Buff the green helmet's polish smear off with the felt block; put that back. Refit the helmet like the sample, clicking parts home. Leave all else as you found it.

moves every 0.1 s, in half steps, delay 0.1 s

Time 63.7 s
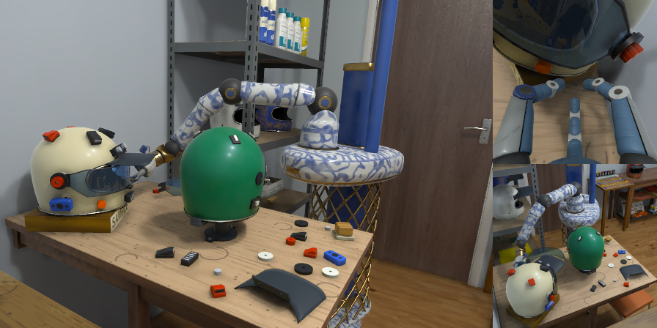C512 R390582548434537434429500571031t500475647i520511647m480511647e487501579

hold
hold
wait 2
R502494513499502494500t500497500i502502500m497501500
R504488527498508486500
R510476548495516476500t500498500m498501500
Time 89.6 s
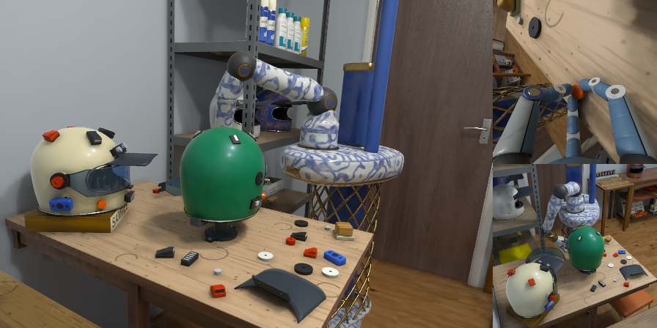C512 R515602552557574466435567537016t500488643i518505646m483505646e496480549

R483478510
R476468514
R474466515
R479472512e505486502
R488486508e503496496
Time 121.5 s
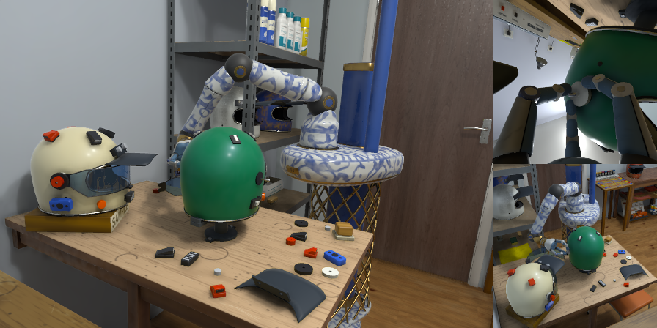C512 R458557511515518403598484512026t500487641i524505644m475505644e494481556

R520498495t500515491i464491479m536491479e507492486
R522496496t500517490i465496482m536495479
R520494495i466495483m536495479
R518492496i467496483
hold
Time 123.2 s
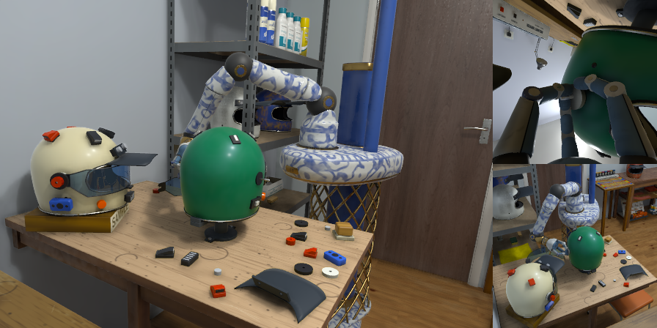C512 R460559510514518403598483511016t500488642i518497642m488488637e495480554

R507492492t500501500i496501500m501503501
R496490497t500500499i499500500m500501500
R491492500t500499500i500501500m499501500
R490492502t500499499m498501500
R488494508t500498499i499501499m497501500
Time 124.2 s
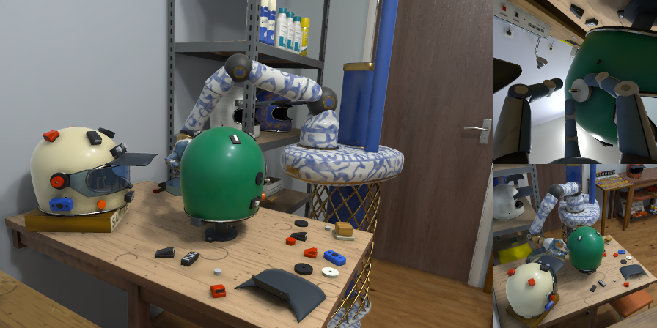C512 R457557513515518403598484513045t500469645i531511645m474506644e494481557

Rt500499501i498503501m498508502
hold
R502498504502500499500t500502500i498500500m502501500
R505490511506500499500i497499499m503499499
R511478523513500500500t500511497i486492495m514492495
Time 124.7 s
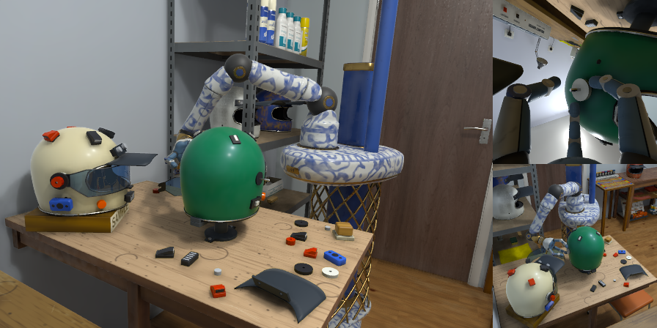C512 R456557514515519403598483512050t500467646i529516646m472516646e494481557

R522460542525498501500t500501500i499500500m501500500
R536442558536496501500t500509498i490494497m510495497
R554432558547494502500t500497502i504503503m495503503
R571432551553494504500
R584438542554494507500
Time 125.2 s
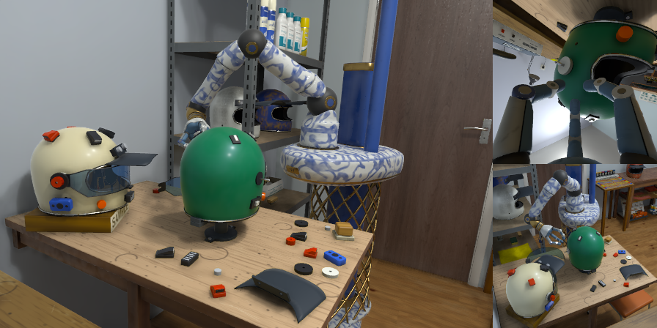C512 R466545527516548414598481508035t500473646i522513645m479512645e504461554

R591444538553494510500e635390476
R589456544551498514500i501500500
R579466549546500513500
R554478543534500511500
R530488530520498506500
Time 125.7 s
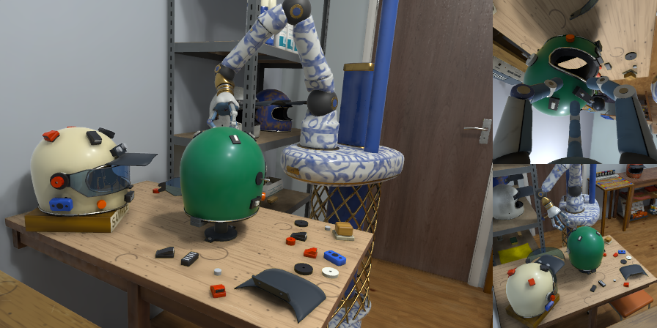C512 R488534539509581442599490501043t500470647i526515647m475515647e538433552

R511496515510498502500
R503500505
hold
hold
hold
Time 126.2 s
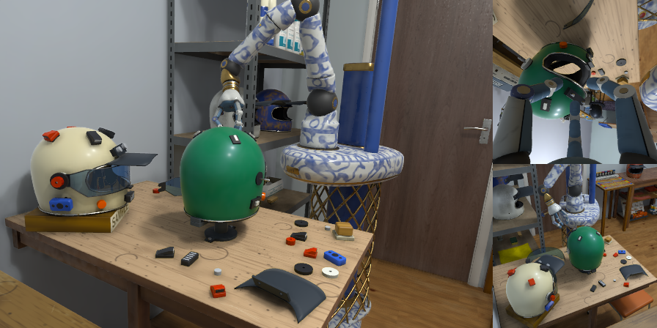C512 R490533543508585448600492501043t500470647i526515647m475515647e546429556

B497503500
B492508501
B487514502
R504498500 B482520503
B478524503
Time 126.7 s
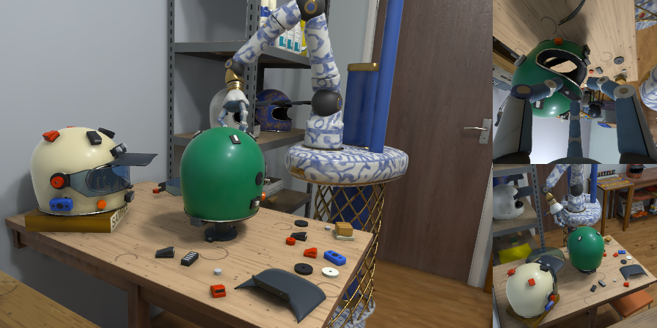C512 R496533541508585448600492502043t500470647i526515647m475515647e550429555

B474528503
B472531504
B469533505
B469534505
B469533504
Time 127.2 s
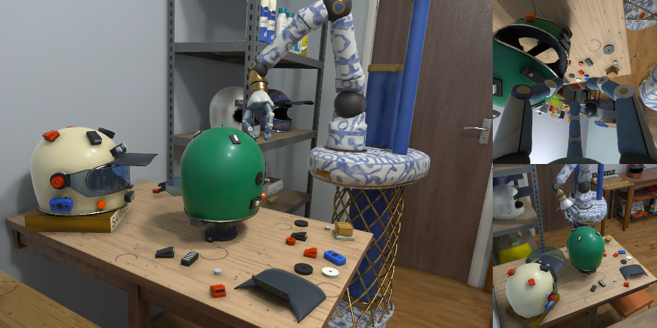C512 R518533536509585448600492503043t500470647i526515647m475515647e571429551

B471532504
B473529504
B476526503
B479522502
B484517502
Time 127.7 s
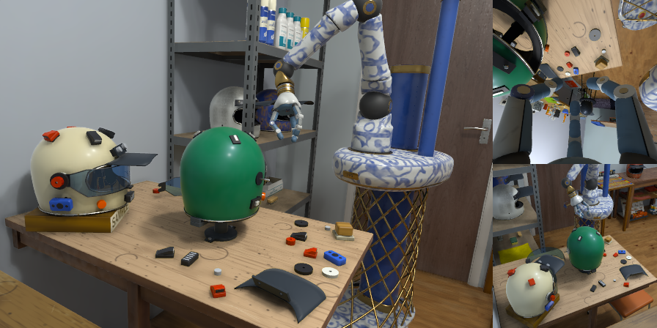C512 R540533532509585448600492505043t500470647i526515647m475515647e593429548

B490511502
B495505501
hold
hold
hold
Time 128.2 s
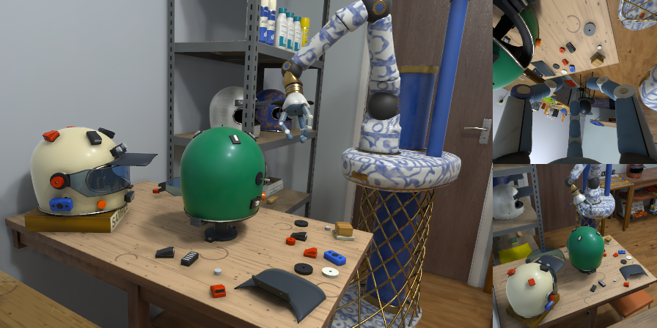C512 R546533531510585448600492505043t500470647i526515647m475515647e601429547

hold
hold
R504508489504504500500
R509518473512508501500
R517532448523514502500
R524546429535520503500
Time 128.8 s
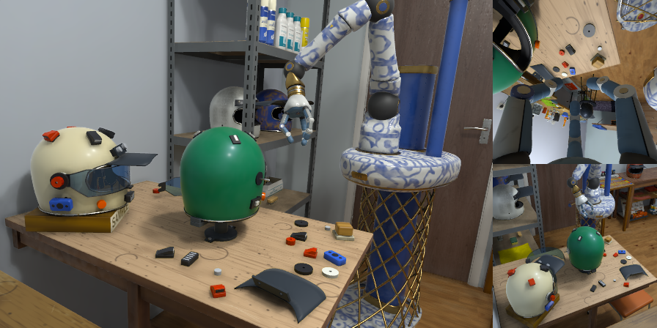C512 R547536528507588453600492500043t500470647i526515647m475515647e602429546

R525556417538524506500
R524560411537526507500
R522562407535528508500
R521560408533528509500
R521562408531528510500
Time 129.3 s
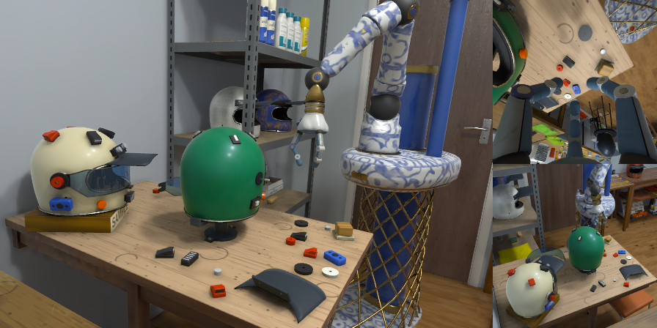C512 R553552505496599484597500476043t500470647i526515647m475515647e614434527

R520564411527530509500
R520564411526532512500
R520564411524532513500
R520566411523532516500
R520568413521534517500
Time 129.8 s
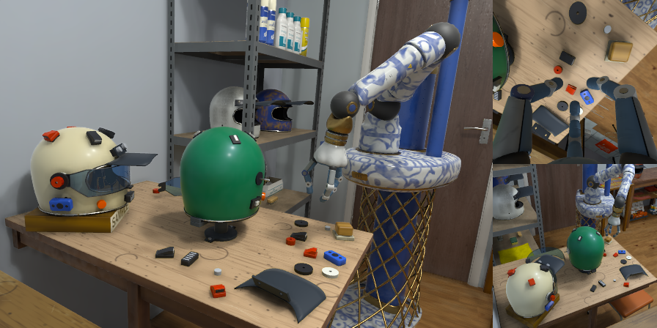C512 R559569482486598513586518452043t500470647i526515647m475515647e630460498

R524570415518536520500
R527570421517538521500
R528570429514540524500
R527562441509538524500
R521544461505530520500
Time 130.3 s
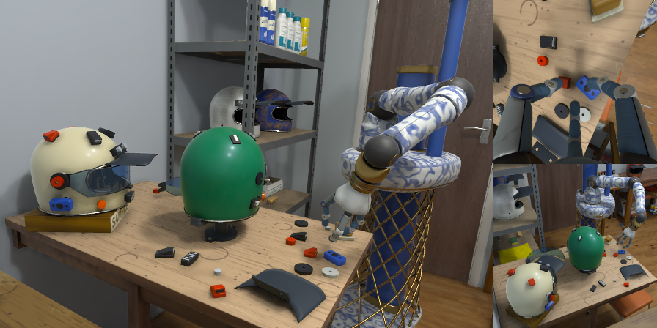C512 R566588462476590536560543432043t500470647i526515647m475515647e639496486

R515526480502518513500
R505512491501510506500
hold
hold
hold
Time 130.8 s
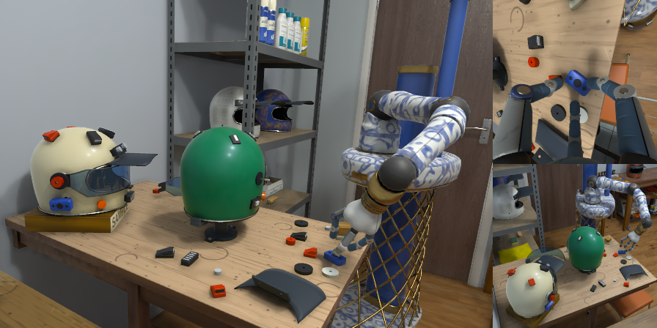C512 R568593457474587542547550427043t500470647i526515647m475515647e638508485

hold
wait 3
R499498503
hold
hold
hold
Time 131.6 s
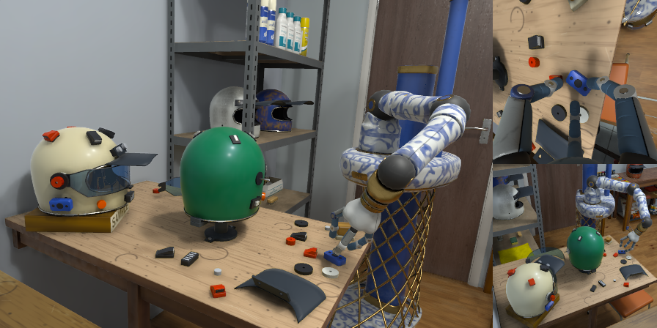C512 R568593458474587542547549427043t500470647i526515647m475515647e638508485

R495508504500498500500
R493516508500496500500
R489528514500496500500
R487534519500496500500
R490532516
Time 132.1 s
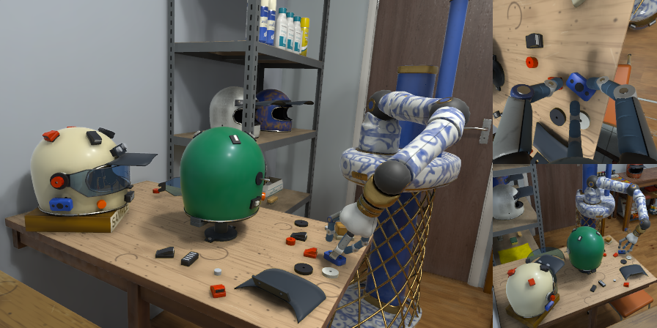C512 R566597460473587541549549428043t500470647i526515647m475515647e638509485

R494526512
R496516506
R497508504
hold
Rm499502501
Ri501502501
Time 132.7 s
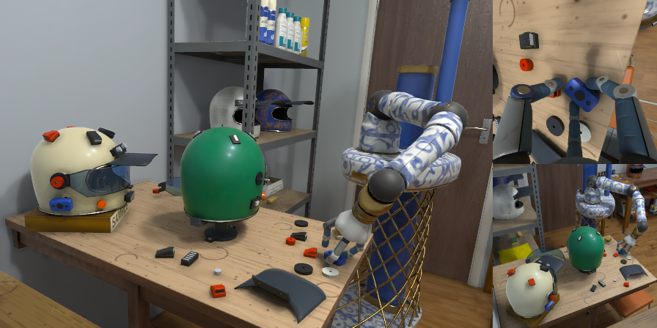C512 R565602462473587540549549428042t500470647i525513646m475513646e637512485

Ri501503501m498503501
Rt500504500i498501501m501501501
R499500503t500509500i493497501m507498501
R499498503t500502499i498500500m502500500
Rt500506498i491496497m509496497
R500498500t500510495i485493493m515492493
Rt500514494i481490490m519490490
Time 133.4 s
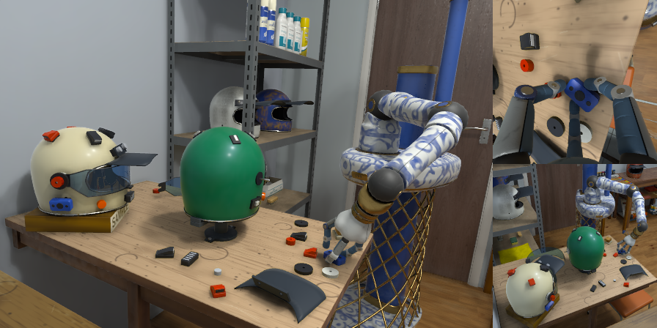C512 R565602462473587541549549428032t500477646i522511646m478511646e637512485

hold
R501494497t500504498m518494492
R503488496t500501500i481496492
R507474488m519496492
R511462481
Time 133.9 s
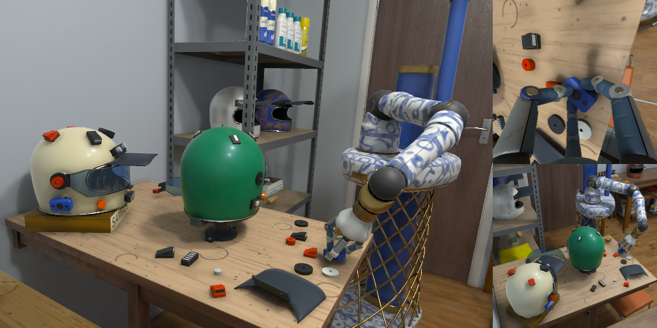C512 R565600462472587541549549428022t500488641i521506645m479506645e637511485

R512460483m519497492
R509468487i481497492
R506482493
hold
hold
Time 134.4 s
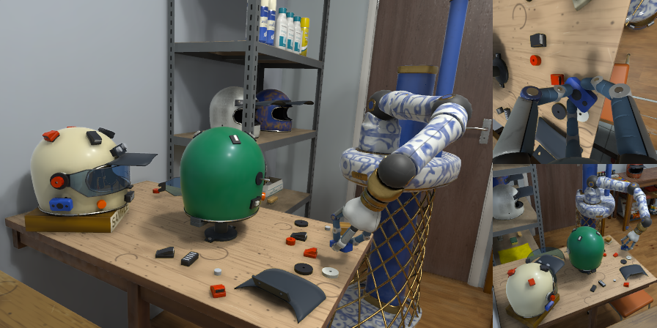C512 R568592458472587541549549428022t500488641i521507645m479506645e639507485

R492490502496506500500m520498492
R479480503490512498500i481498492
R468470507480524496500
R461466507472534493500i480498492
R467472509468540489500
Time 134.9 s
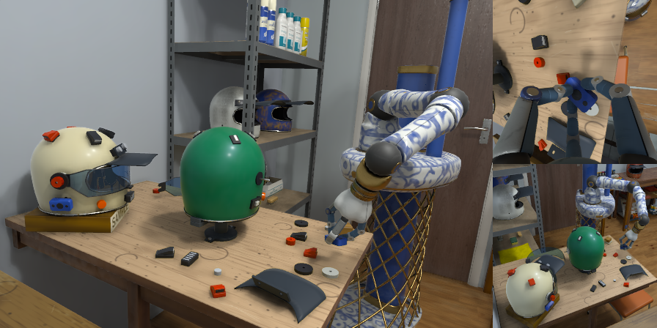C512 R563588458479591535540540418022t500488641i521507645m479507645e636503485

R475482508467540482500
R486492502466538481500
R496498497463536478500
R505504491463536478500m521498491
R508506485463534478500
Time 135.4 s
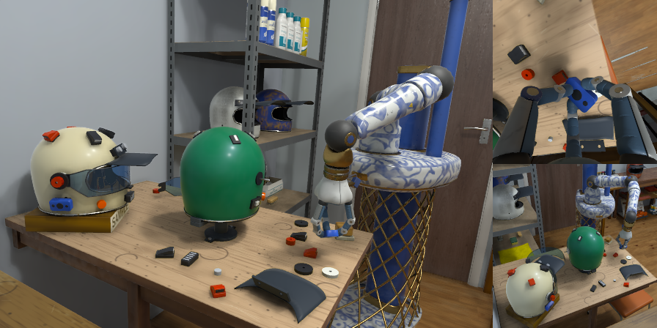C512 R559585458504600507511506401022t500488641i521507645m479507645e624489486

R510508480462534476500i479498491
R512506474460534477500t500499500
R511504472461534479500
R510502471459534480500i479498491
R505500469458534482500t500499501
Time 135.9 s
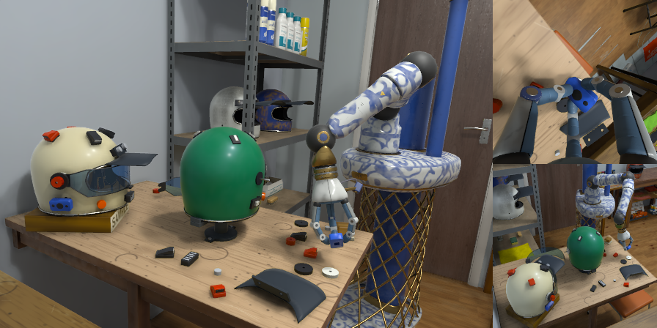C512 R563586450520593468477473406022t500488641i521507645m479507645e614481489

R502498468461536483500
R498496468461538483500
R493494472462538485500e474502506
R486492476461540488500
R483494479462542489500i479499491m521498491
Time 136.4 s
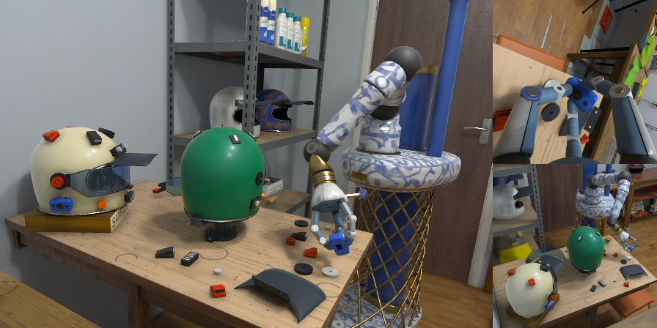C512 R562585441515572432443450435022t500487642i521507645m479507645e605478492

R476494487465542492500
R472494493468544493500e490516498
R470494501469546495500e497518495
R466496507471548496500e495524494
R461498516471550496500e495524494
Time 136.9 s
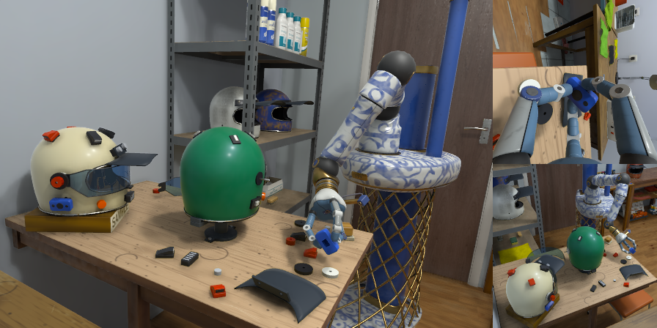C512 R554582438486548413422441480023t500487642i521508645m479507645e601481492

R460500523474550497500m521499491e499524494
R462502531478550500500
R462502536478552500500
R461504543479554501500
R462504547479554503500
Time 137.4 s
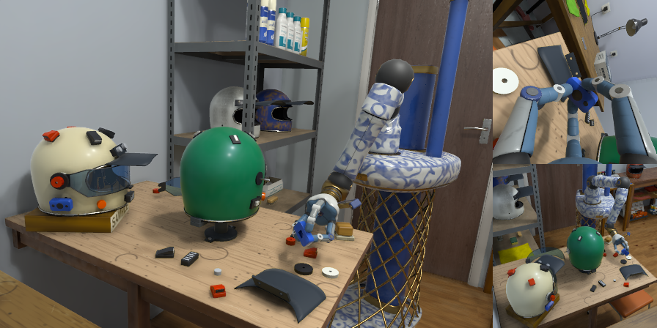C512 R542582447447530421423444530023t500487642i521508645m479507645e600486491

R466504549479554503500
R468504553479552503500
R469504552478552504500e499530494
R470502550477552507500
R472500544475550508500i480498492
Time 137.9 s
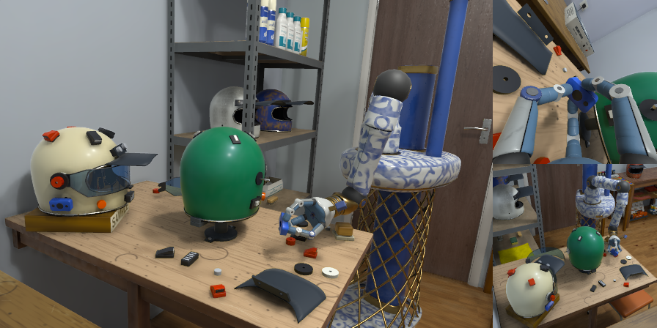C512 R532583461415516450449453572023t500487642i521508645m479507645e599493490

R472496540471548509500
R473492533468544513500t500499501
R472486524466542516500i479498491
R470482516464536517500
R474480510465530519500
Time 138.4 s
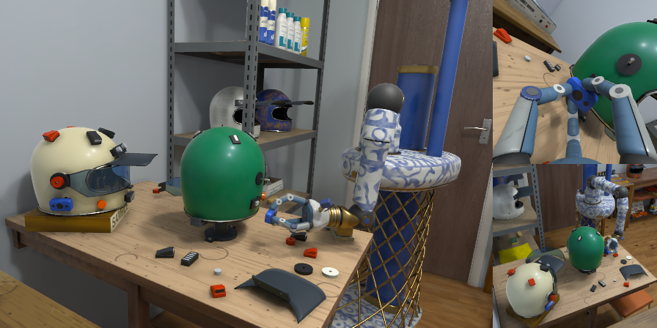C512 R524581472401497488489474596023t500486643i521508645m479508645e596502490

R480482505474522515500
R487486500483512510500
R493492499492504506500
hold
hold
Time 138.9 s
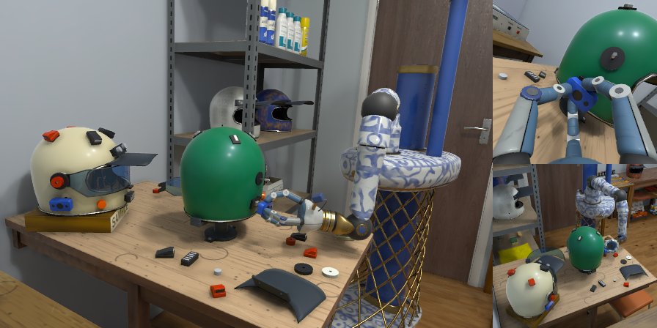C512 R520577473401486503505492600023t500486643i521508645m479508645e593508491

hold
Rm522499491
hold
Ri480498491
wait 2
R497498504501498497500t500500499
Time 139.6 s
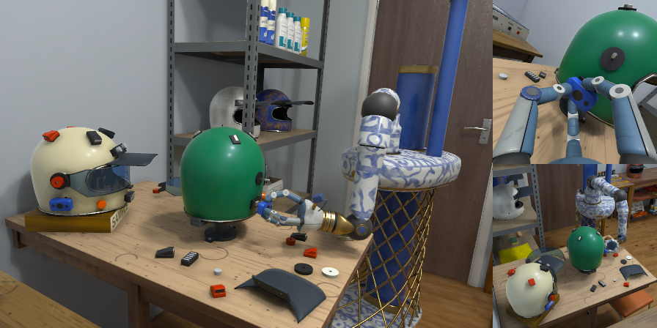C512 R520577473401486503504491600023t500486643i521508645m479508645e593508491

R492496506501496497500i479498491
R485494510500494496500
R481496511500494496500t500503499i482493492m517494492
R485496510501496497500
R488496508i482494492
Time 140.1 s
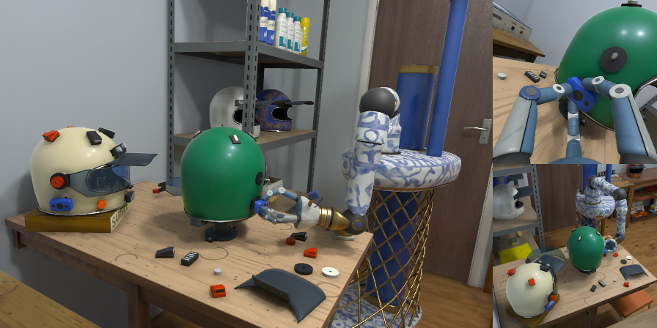C512 R517576475401489499500491600023t500486642i521508645m479508645e591505492

R492498506i482496492m518496492
R493500503i482497492
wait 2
R496500502i482498492m519497492
hold
R496500502
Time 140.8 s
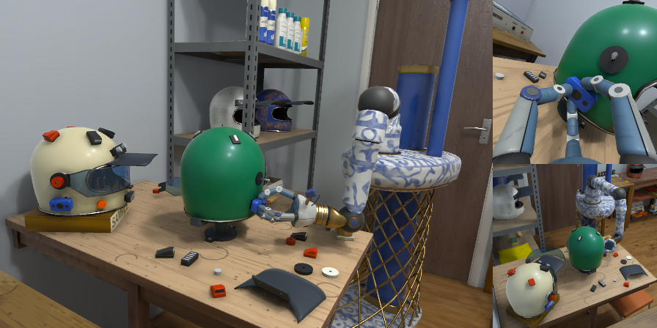C512 R516576475401489498499491600022t500487642i521506645m479506645e591504492

hold
hold
R495500503
Ri481499492
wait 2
R494500505t500509495i472493485m528492485
R492500506t500516490i464488476m536487476
R490500511
R487498515i463489476m536488476
R484496518
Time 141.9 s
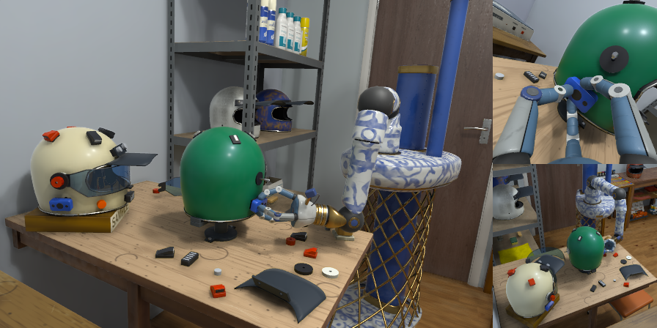C512 R515576475401489498499491600020t500489640i521505644m480505644e590504492

R482496522
R480496523i465487476m534487476
R479496521
hold
hold
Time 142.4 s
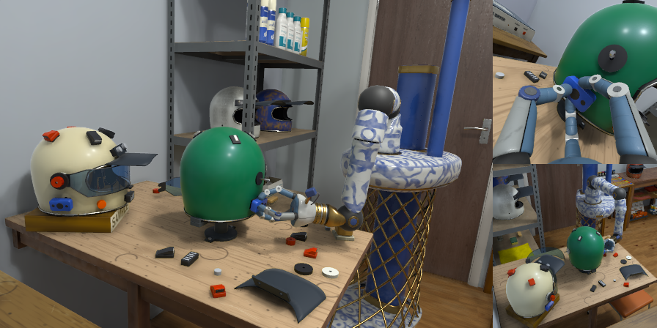C512 R515576476401489496497490599021t500486641i521502644m480502644e590503492

R478496519
R477496522
R477494526
R476494529
R474494530
